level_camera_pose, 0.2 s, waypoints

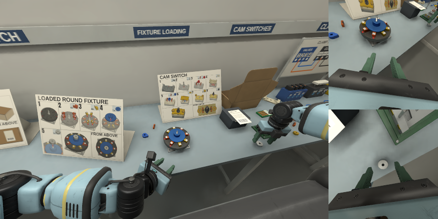R 512 532 383, 0 100 -1, 99 0 -15, 62. L 10 498 240, 47 57 68, 82 0 -57, 42. Base. Head -12 40. Camera 573, 0 64 77, 100 0 0
R628633346500600499599500485062 L503625310547557568582500443042 B500500500 E500500

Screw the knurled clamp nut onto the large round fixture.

R628638346500600499599500485046 L503624310547557568582500443042
